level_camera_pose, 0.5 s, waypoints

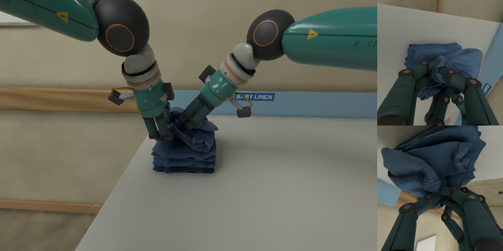R -3 157 387, -57 75 34, -39 12 -91, 0, tips 0 -6 143, 12 6 144, -12 7 145. L -53 178 374, 16 87 46, 6 -47 88, 0, tips 0 5 141, 12 -9 145, -12 -9 145. Base. Head 0 24. Camera 1073, 0 41 91, 100 0 0
R499539347443575534461512409000t500500500i500500500m500500500 L487544344516587546506453588000t500500500i500500500m500500500 B500500500 E500500

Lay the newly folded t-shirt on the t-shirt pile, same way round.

R501541345446577534461513409000t500514492i500489495m500488495 Lt500479487i500519490m500519490
